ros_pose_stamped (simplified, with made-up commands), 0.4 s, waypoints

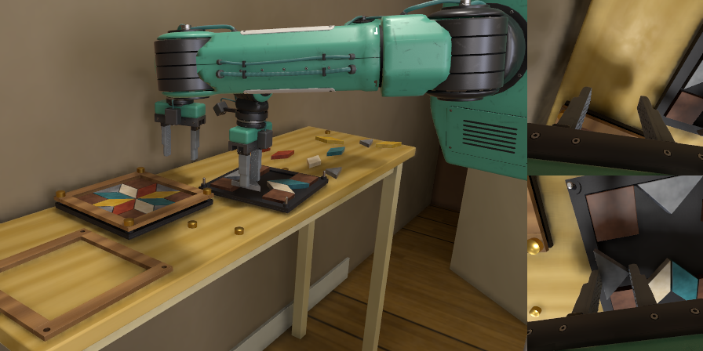R 518 180 910, 0 -1 -100, 20 -98 1, 36. L 715 210 932, 0 0 -100, -93 -36 0, 61. Base. Camera -171 976 1280, 60 -73 -33, -76 -64 4
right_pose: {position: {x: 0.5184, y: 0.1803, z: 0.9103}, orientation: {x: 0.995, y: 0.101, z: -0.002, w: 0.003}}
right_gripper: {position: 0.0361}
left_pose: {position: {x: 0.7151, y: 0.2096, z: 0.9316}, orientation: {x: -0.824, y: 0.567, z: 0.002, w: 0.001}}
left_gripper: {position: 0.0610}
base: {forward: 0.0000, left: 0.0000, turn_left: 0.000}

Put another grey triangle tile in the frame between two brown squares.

right_pose: {position: {x: 0.5190, y: 0.1782, z: 0.9104}, orientation: {x: 0.995, y: 0.102, z: -0.002, w: 0.003}}
right_gripper: {position: 0.0263}
left_pose: {position: {x: 0.7150, y: 0.2097, z: 0.9317}, orientation: {x: -0.824, y: 0.567, z: 0.002, w: 0.001}}
base: {forward: 0.0000, left: -0.0001, turn_left: 0.000}
